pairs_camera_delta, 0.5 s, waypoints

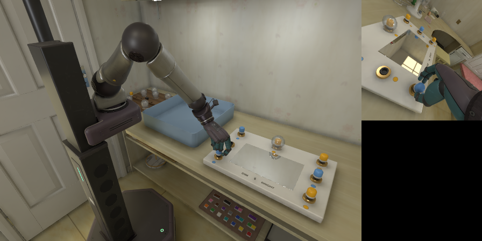R 168 127 837, 5 87 50, 73 31 -61, 32, tips 15 23 124, 24 70 125, 6 70 125, -10 40 66, -21 39 60. Base. Camera 606, -5 -87 -49

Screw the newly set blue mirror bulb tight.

position x=-3 y=-1 z=+0 rotation rx=-3.6 ry=-59.6 rz=-34.2 grip=-1 thumb thumb_x=+0 thumb_y=+0 thumb_z=+0 index index_x=+0 index_y=+0 index_z=+0 middle middle_x=+0 middle_y=+0 middle_z=+0 ring ring_x=+0 ring_y=+0 ring_z=+0 little little_x=+0 little_y=+0 little_z=+0 | base forward=+0 left=+0 turn_left=+0.0
